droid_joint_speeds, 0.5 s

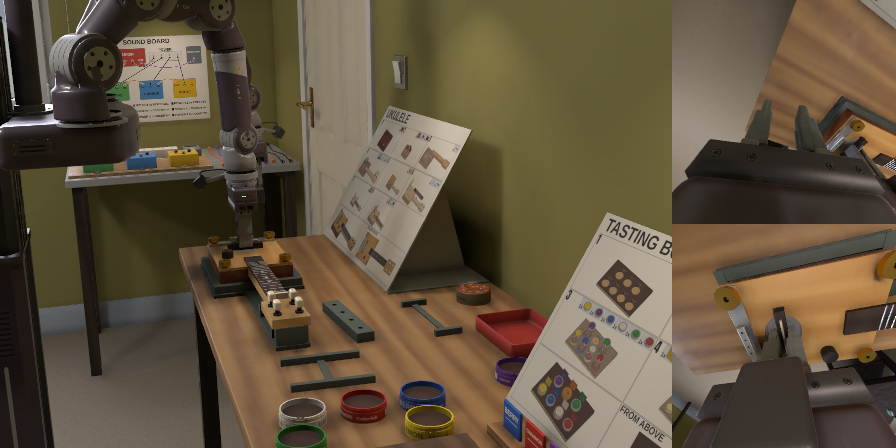R joints -26 43 43 89 1 5 25, 354 -45 74, 0 0 -100, 0 -100 0, 13. L joints -2 30 47 87 0 16 -163, 412 177 137, 0 0 -100, 26 -96 0, 34. Torso joints 849. Base. Camera 86 -1830 549, 25 94 -24, 96 -26 -3

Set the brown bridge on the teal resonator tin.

[-0.01, 0.02, -0.01, -0.02, -0.01, 0.01, 0.02, 1.00, 0.00, 0.00, 0.00, 0.00, 0.00, 0.00, 0.00, 0.63, 0.000, 0.000, 0.000, 0.000]
